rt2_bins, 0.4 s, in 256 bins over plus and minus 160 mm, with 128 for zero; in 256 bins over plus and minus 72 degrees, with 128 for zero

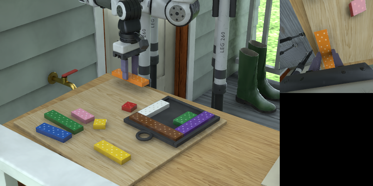R 477 -157 61, 1 -1 -100, 82 -57 1, 35. Camera 1885 86 720, -88 -13 -46, -14 99 -1

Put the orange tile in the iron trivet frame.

0 170 182 140 128 128 127 199
